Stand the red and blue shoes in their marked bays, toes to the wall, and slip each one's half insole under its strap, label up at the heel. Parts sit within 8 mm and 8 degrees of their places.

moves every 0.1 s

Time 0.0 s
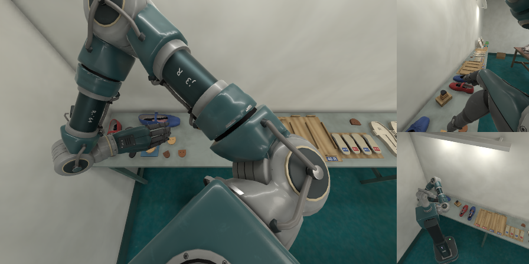C560 R461602313517573567597476502096t515488623i521606624m504606625r487607622l472604602e474524318 E458560

R500500498
R500502499
R500507499e500508500
R500514499e500515500
R500521498e500522500
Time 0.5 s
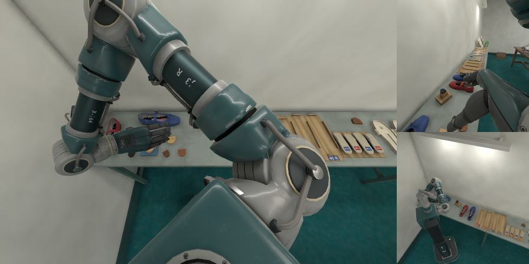C560 R461602313517573567597476502096t515488623i521606624m504606625r487607622l472604602e474523318 E458560

R500526498e499526500
R500529498e498529500
R500526499e499527500
R500524499e500525500
R501523499e500524500
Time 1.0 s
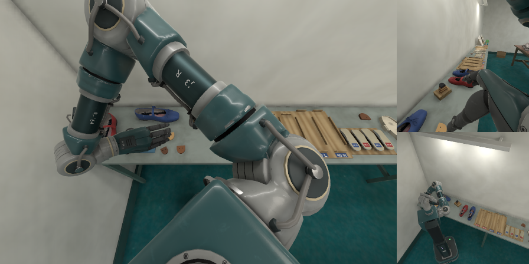C560 R461604313517573567597476502096t515488623i521606624m504606625r487607622l472604602e474524318 E458560

R501522498e500523500
R500522498e500523500
R500522499e500524500
R500523499e500525501
R500521499e500523501
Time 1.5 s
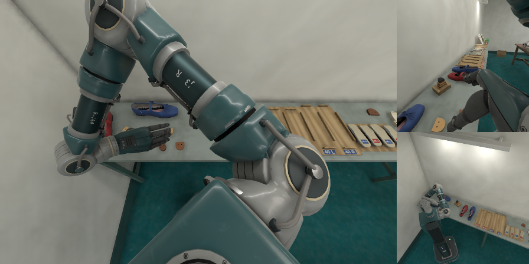C560 R461604313517573567597475502096t515488623i521606624m504606625r487607622l472604602e474525318 E458560

R500519498e500520500
R500514498e502516500
R500508498
R500502499
hold
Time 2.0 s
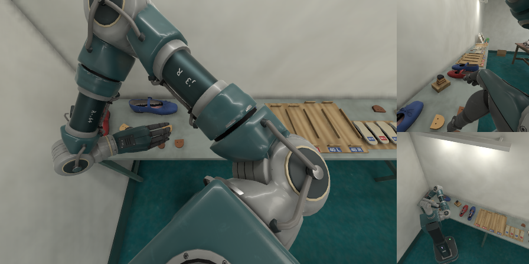C560 R461602313517573567597476502096t515488623i521606624m504606625r487607622l472604602e474524318 E458560

hold
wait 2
B500500498
B498498491
B495495479
B492492465
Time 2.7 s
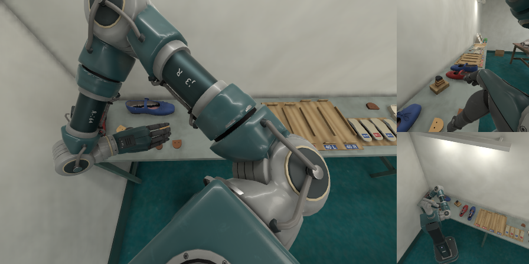C560 R461602313517573567597475502096t515488623i521606624m504606625r487607622l472604602e473524318 E458560

B490490453
B487488442
B485486433
B483484425
B482483420
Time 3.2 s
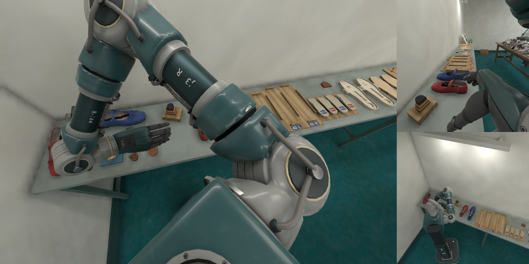C560 R461602313517573567597475502096t515488623i521606624m504606625r487607622l472604602e470524317 E458560

B481483416
B481483415
B481483416
B482483420
B483485426
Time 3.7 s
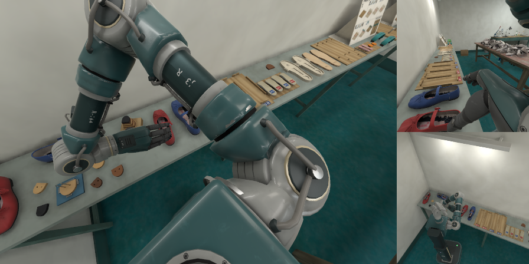C560 R461602313517573567597476502096t515488623i521606624m504606625r487607622l472604602e474524318 E458560

B485486434
B487488443
B490490453
B492493465
B495495478
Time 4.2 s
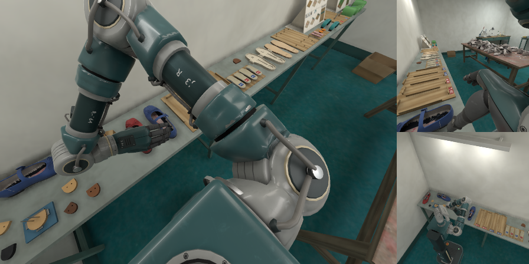C560 R460602313517573567597476503096t515488623i521606624m504606625r487607622l472604602e472524318 E458560

hold
hold
hold
hold
hold
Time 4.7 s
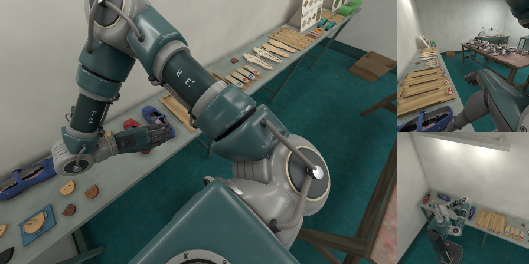C560 R461602313517573567597475503096t515488623i521606624m504606625r487607622l472604602e474524318 E458560

hold
E510497
E535491
E570482
E601474
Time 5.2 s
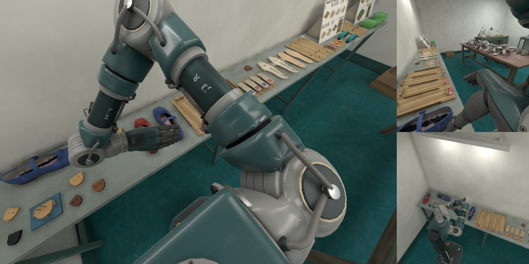C557 R473603318526573563596476488096t515488623i521606624m504606625r487607622l472604602e487525321 E467557

E618470
E614471
E590477
hold
hold
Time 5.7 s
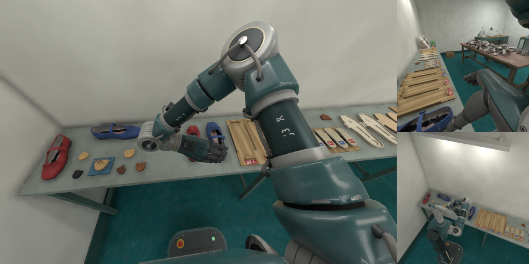C550 R516605320553573544580476445096t515488623i521606624m504606625r487607622l472604602e530527316 E494550

hold
hold
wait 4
Ri501500500r500495501
Rm501500500r500472499l501485506
Ri502500500m502500500r501440477l505454502
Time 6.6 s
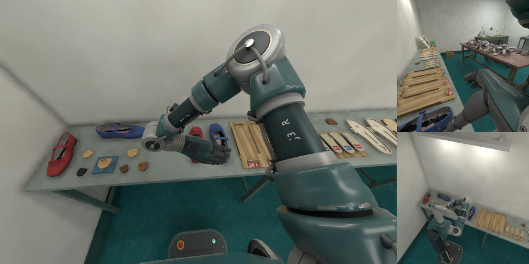C550 R517605320553573543579476444096t515488623i522605624m504606625r487596623l472601604e531527316 E495550

Rr502443452l507438477
Rr505469448l506455454
Rr502494470l504484459
Rr500499493l500499480
Rr500500498l501500497
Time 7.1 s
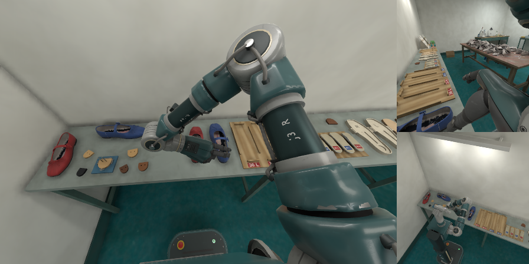C550 R517605320553573543579476444096t515488623i523606624m506606625r490540569l478538562e531527316 E495550

R499500499r500500498l501500497
R499502498499501501500
R499505495497503503500l500500498
R498509492495505506500l500501500e505502501
R497513489492507509500e506501501
R495517485490509511500e509502502
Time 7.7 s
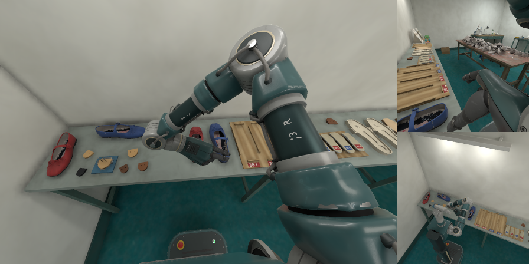C550 R517609317550579535577477440096t515488623i523606624m506606625r490540567l479539560e533528316 E495550

R492520482488512514500e512504503
R488522479487515518500e515505503
R482522477486518521500e518506503
R476521476485520524500e521507503
R468519478485523527500e522509503
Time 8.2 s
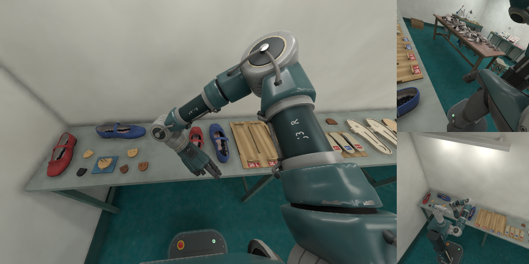C550 R511619307532594508567484428096t515488623i523606624m506606625r490540567l479540560e540530318 E495550

R460515482486526530500e525508502
R453511489488529532500e526511502
R447505499491532533500e528511501
R443498510493535534500e530512500
R443492523495536535500e533515499
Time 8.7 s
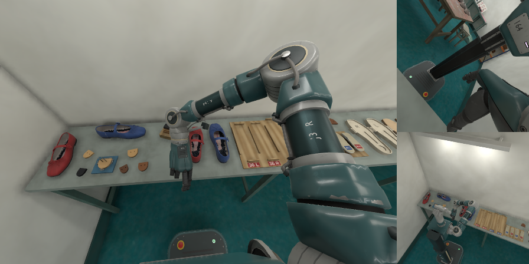C550 R484625302472595486526494404096t515488623i523606624m506606625r490540567l479540560e552534318 E495550

R446486533498536536500e535519498
R453480540502535538500e539524496
R462474543506533540500e546527492
R475471543512531539500e550534488
R488470540517528534500e548537485
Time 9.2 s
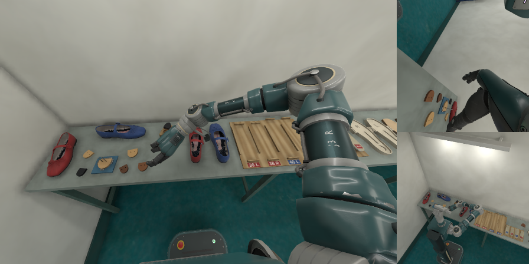C550 R460614323421558522471497404096t515488623i523606624m506606625r490540567l479540560e571545316 E495550

R500471533520525527500e546540481
R509473527521523521500e543539478
R518477523520523515500e539540475
R525482526517525509500e536537473
R531490531508529503500
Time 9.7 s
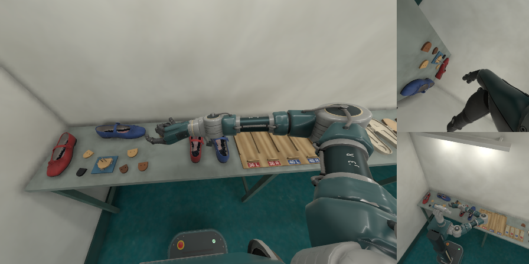C550 R466600340428517567434510426096t515488623i523606624m506606625r490540567l479540560e591563305 E495550

R533501534495531498500e521532477
R532513533483531496500e512529483
R530521527475528496500e505525488
R528527519470526497500e502522491
R527528510469523497500e500519492
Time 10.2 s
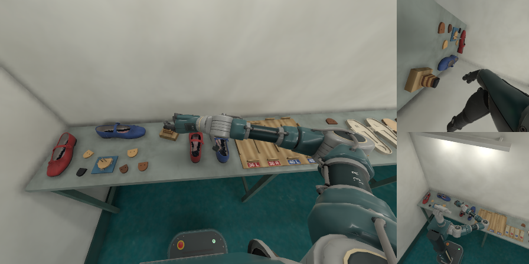C550 R483608355469544584406501465096t515488623i523606624m506606625r490540567l479540560e597576297 E495550

R525528501470520496500e499518493
R522526493471516496500e500516493
R519523488473513497500e499514494
R516519485476511497500e500512494
R514516484479509497500e500509495
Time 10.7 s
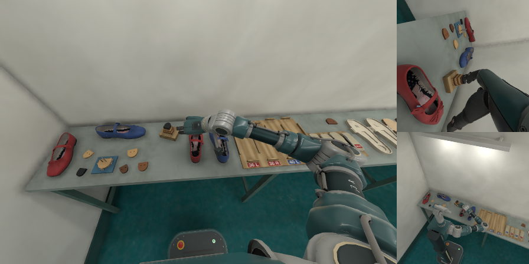C550 R496622352493581559400497493096t515488623i523606624m506606625r490540567l479540560e597584294 E495550

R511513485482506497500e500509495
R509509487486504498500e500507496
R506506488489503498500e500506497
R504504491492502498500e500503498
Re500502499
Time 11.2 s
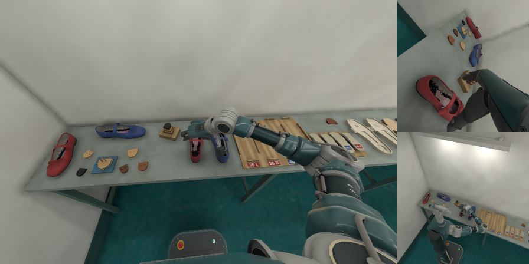C550 R501627345500592538400500501096t515488623i523606624m506606625r490540567l479540560e597587292 E495550

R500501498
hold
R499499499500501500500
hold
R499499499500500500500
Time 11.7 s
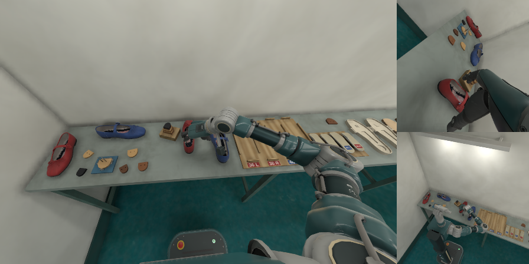C550 R501627345501593537400500502096t515488623i523606624m506606625r490540567l479540560e597588292 E495550

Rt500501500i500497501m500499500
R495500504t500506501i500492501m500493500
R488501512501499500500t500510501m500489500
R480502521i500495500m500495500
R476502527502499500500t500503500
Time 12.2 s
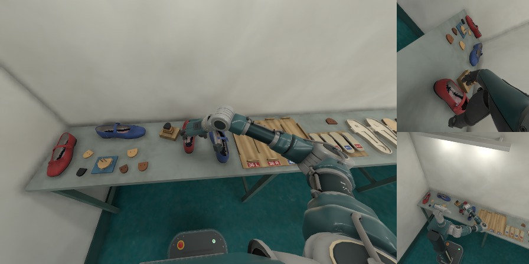C550 R498627348500593537400500501087t515496624i523598625m506598625r490540567l479540560e592589296 E495550

R477501526502499500500t500509501i500494501m500495500r500500498l500500499
R482501520502499500500t500501500i501499500m500497500r500500499
R490500511t500499500l500499500
Rr500500501
hold
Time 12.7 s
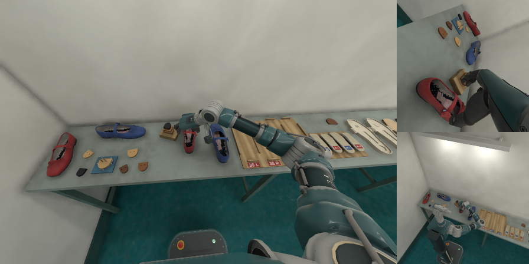C550 R490628358500592539400500499081t515499624i524595626m506595625r490540565l479539559e584589301 E495550

hold
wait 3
R498499498
hold
hold
hold
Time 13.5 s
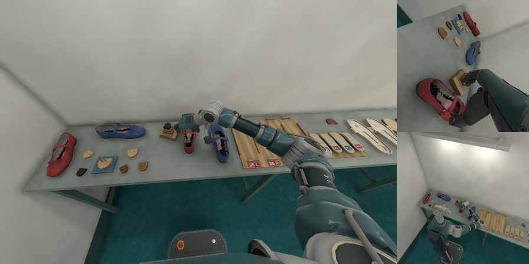C550 R490628358500592539400500499082t515498624i524596625m506595625r490540566l478539560e584590301 E495550

R498512499
R498525499
R497538499500499500500
R498539500
R498535500
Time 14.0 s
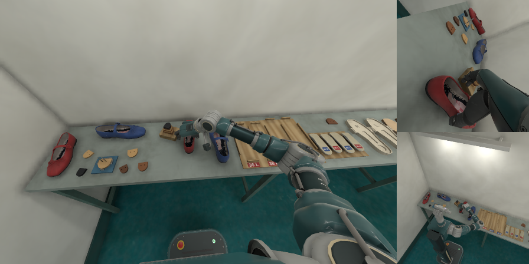C550 R489641358499592539400500498082t515498624i524596625m506595625r490540566l478539560e582595299 E495550

R499525499
R499513499
hold
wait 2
Rt500505500i500495500m500495500
hold
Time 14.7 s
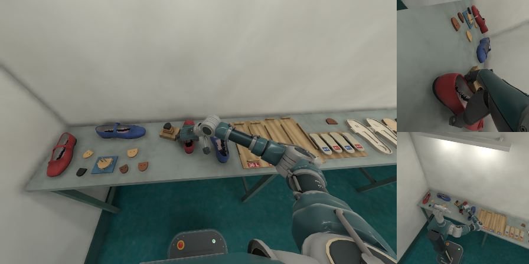C550 R489648358499592539400500498079t515499624i524594625m506594625r490540566l478539560e582597297 E495550

Ri500495500m500495500
Rt500504500i500495500m500495500
Rt500504500i500495500m500495500
Rt500504500i500495500m501495500
Rt500504500i500495500m501495500
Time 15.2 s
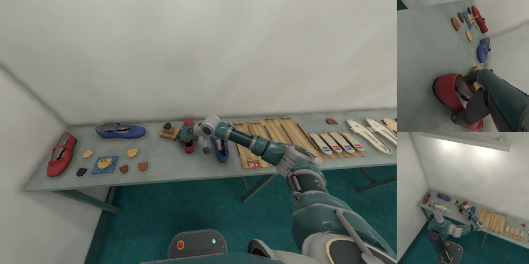C550 R489648358499592539400500498064t515506624i524586625m506585625r490540566l478539560e582597297 E495550

Rt500499500i500495500m500495500
Rt500499500i500495500m500495500
Ri500495500m500499500
Ri500495500
Ri500499500m500501500
Rt501516499i499493499m500492498r500501499l500501499
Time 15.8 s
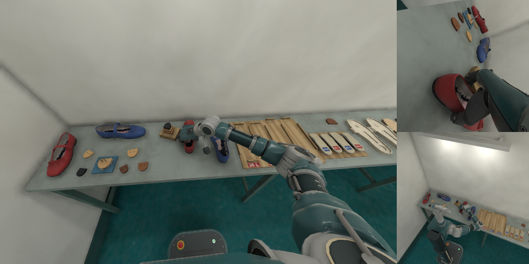C550 R489648358499592539400500498060t515505624i524578626m507582625r490540566l478539560e582597298 E495550

Rt502533495i498485497m499484496r500500497l501500497
Rt503544490i498478495m499479494l501500497
Rr500500497l501501497
Rt503544489i498476495m499477494r500500497l501500497
R499499499r500500497l500500498
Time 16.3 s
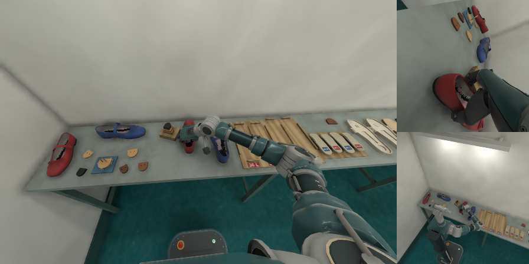C550 R489648358499592539400500499055t515509624i524577625m506580625r490540562l479540556e582597298 E495550

R499493499r500500497l500500498
R499484499
R499472499t503545488r500501497l500501498
R499463499
R499452498
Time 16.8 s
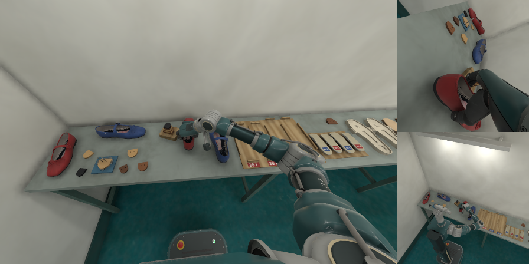C550 R489638358499592539400500498054t515508625i524577625m506579626r491541558l479540553e583594299 E495550

R500446498m500478493r499501499l500501499
R500443499e503474512
R499446499e501474512
R498456498r500501499l500501499
R499469498
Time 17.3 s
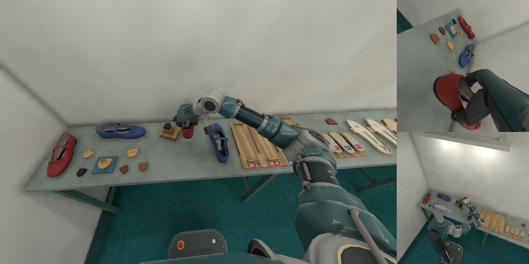C550 R489613358499592539400500499054t515508625i524577626m506579626r490542557l478542551e584583304 E495550

R499484498
hold
R499499499
hold
hold
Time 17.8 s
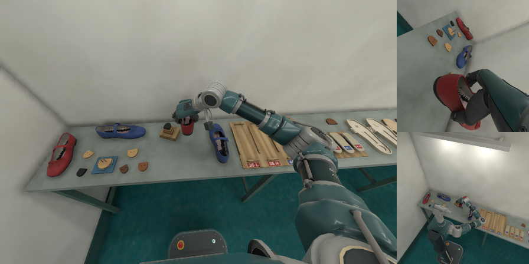C550 R489609358499592539400500499054t515508625i524577626m506579626r490542556l478542551e584581305 E495550

R511500498
R525501497501500500500
R542502496502499500500
R551502495
R556504495502499499500
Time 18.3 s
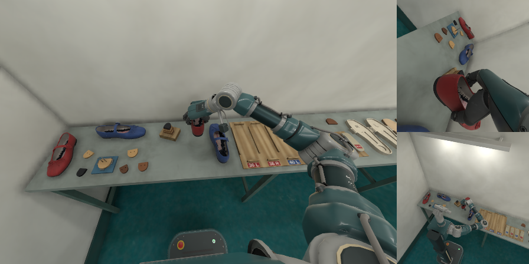C550 R504610357499591541400500498054t515508625i524577626m506579626r490542556l478542551e595581297 E495550

R556503496
R556503495502499499500
R557503495
R557503495501499499500
R557503496501499499500
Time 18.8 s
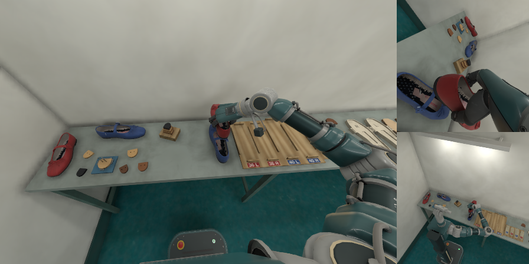C550 R532612355499590543400501496054t515508625i524577626m506579626r490542556l478542551e612576280 E495550

R556503496502499500500
R556503496502499500500e521482467
R556503495e518481469
R557503496501499499500e514483473
R557503496502499499500e512483474
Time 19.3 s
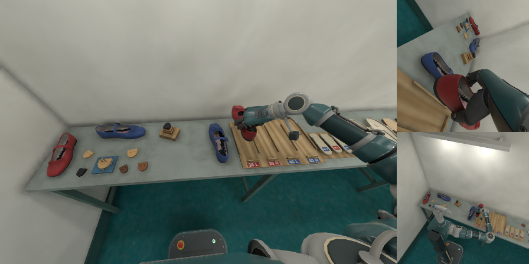C550 R561614354498589545400501494054t515508625i524577626m506579626r490542556l478542551e622568264 E495550

R557504495502499499500
R557504495502499499500
R555507495
R547516497501499499500
R536528497
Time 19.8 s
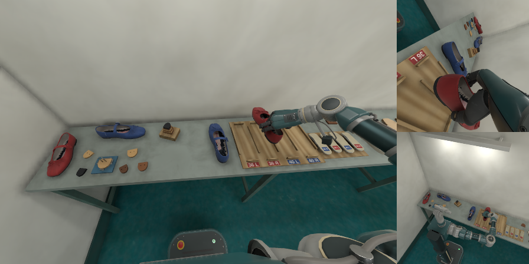C550 R588618352498588547400501492054t515508625i524577626m506579626r490542556l478542551e625561256 E495550

R520538498
R509542499
R501537499
R499527499
R499514498501500500500
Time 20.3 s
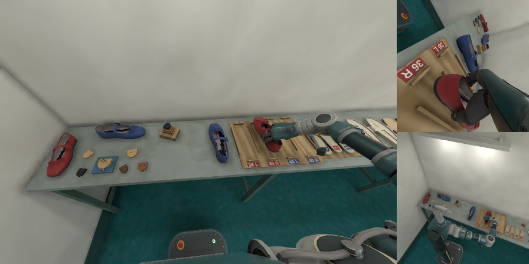C550 R594636352498588547400502492054t515508625i524577626m506579626r490542556l478542551e624567257 E495550

hold
hold
hold
hold
hold
R498505496
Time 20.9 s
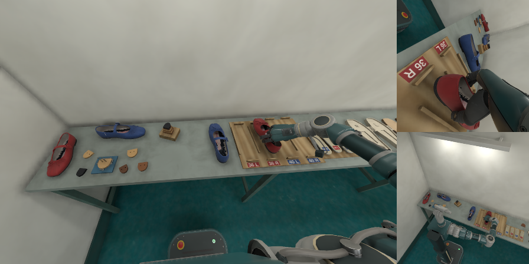C550 R594637352497588547400502492054t515508625i524577626m506579626r490542556l478542551e624568257 E495550

R497511494501501499500
R497515494
R498513497
R499513498
R499511499
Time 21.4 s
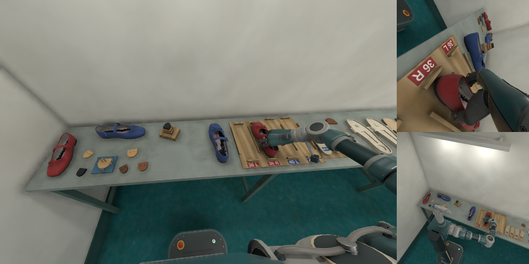C550 R594645350499588548400502493054t515508625i524577626m506579626r490542556l478542551e623569257 E495550

R499506499
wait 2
Rt502535493i498483496m500483495r500501500
Rt500512499i499494499m500494499
R499499499500501500500t500499500i500501500m500501500r500499500
R499497498t500499500r500499500
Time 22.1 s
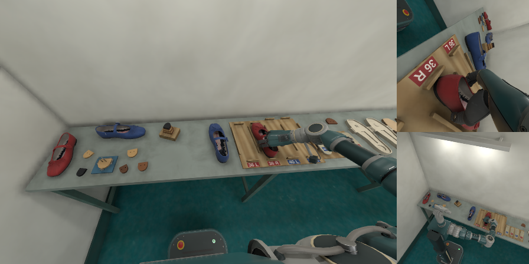C550 R594646350498588548400502493058t515506624i524578625m506580626r490542556l478542551e623570257 E495550

R500490493500500500500t500499500i500502500m500502500
R500481488t500499500i500502500m500502500
R500471487t500497500i500507500m500505500r500500501l500499501
R499464490t500495500i500511500m500510500r500498503
R499456495t500492500i500515500m500514500r500499506l501498505
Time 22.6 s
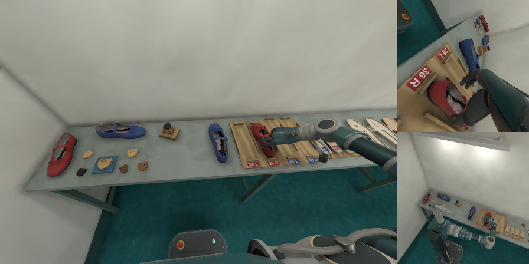C550 R594634346498588548400502493072t515501624i524588626m507588626r490540558l478541552e626562253 E495550

R499453498t500495500i499510500m500510500l500499503
R499459499r500500503l501499505
R499470499r500500502l500499504
R499484499t500501500r500500502l501499504
Rr500500502l500500502
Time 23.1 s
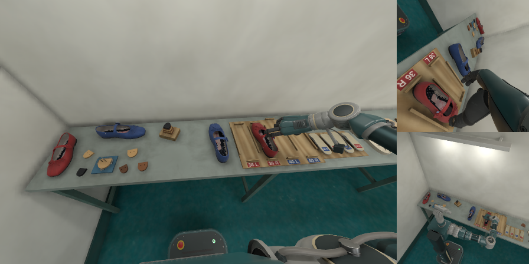C550 R594619346498588548400502493083t515497624i523595626m507596626r490540563l479539559e627555250 E495550

R499499499r500500502
Rr500500502
hold
B500502500
B500508500
R499499499 B501518500
B501529500
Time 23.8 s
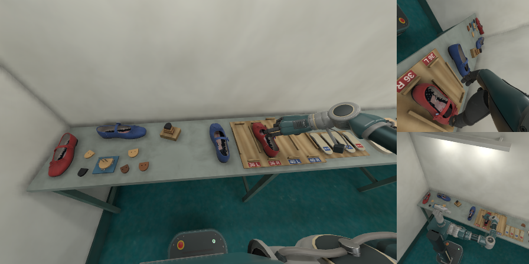C550 R593619346498588548400502493082t515498624i523595626m507596626r490540566l478539559e625555249 E495550

B502538500
B502547500
B502554500
B502561500
B503566500
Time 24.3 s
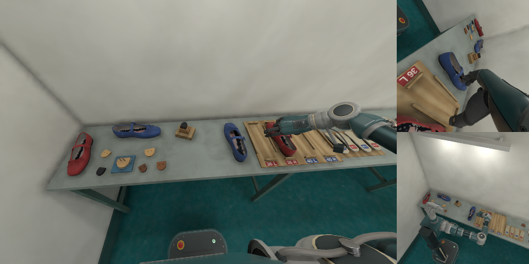C550 R593618346498588548400502493082t515498624i523595626m507596626r490540566l478539559e626555249 E495550

B503571500
B503574500
B503576500
B503576500
B503575500
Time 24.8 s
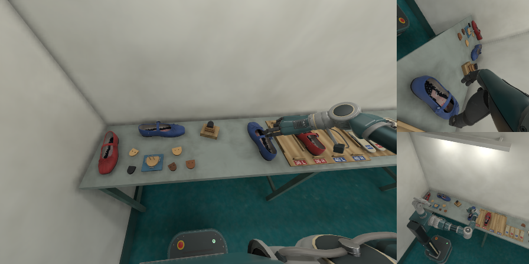C550 R594618346498588548400502493082t515498624i523595626m507596626r490540566l478539559e627555249 E495550

B503572500
B503568500
B503563500
B502558500
B502551499
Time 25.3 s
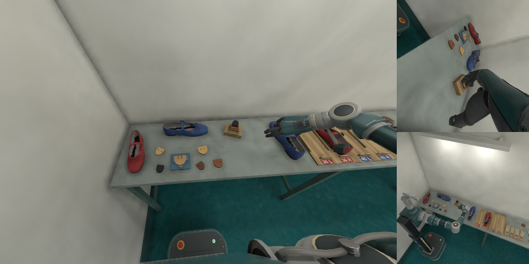C550 R594618346498588548400502493082t515498624i523595626m507596626r490540566l478539559e627555249 E495550

B502543500
B502533500
B501524500
B500514500
hold
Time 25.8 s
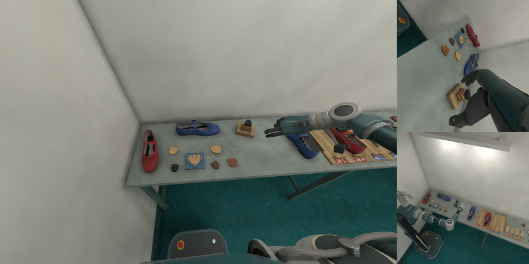C550 R595619346498588548400502493082t515498624i523595626m507596626r490540566l478539559e627555249 E495550

hold
hold
hold
hold
hold
